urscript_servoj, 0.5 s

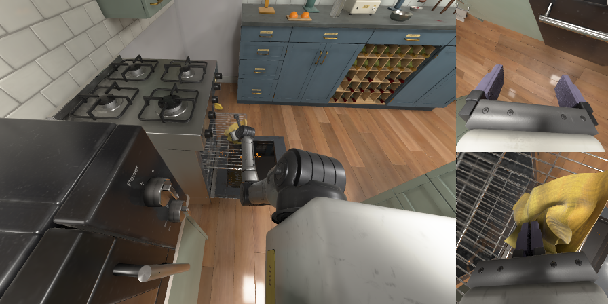R joints 10 9 78 91 15 -64 145, 249 -731 577, 46 -52 -72, -75 -66 0, 3. L joints -46 14 102 137 -116 98 -30, 5 617 868, 38 49 -79, 33 -87 -37, 94. Torso joints 247. Base. Head -80 54. Camera 173 -72 1306, 10 -57 -81, -99 -17 0
servoj([0.1727, 0.1535, 1.3662, 1.5922, 0.2691, -1.1257, 2.5384]) # right
rq_move(246) # right
servoj([-0.7979, 0.2464, 1.7754, 2.3976, -2.0199, 1.7048, -0.5156]) # left
rq_move(0) # left
set_torso([0.247])
set_base([0.000, 0.000, 0.0000])
set_head([-1.3996, 0.9488])

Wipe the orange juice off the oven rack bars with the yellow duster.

servoj([0.0890, -0.0427, 1.3557, 1.8458, 0.3463, -1.2218, 2.4760]) # right
rq_move(255) # right
servoj([-0.7977, 0.2463, 1.7746, 2.3961, -2.0203, 1.7040, -0.5169]) # left
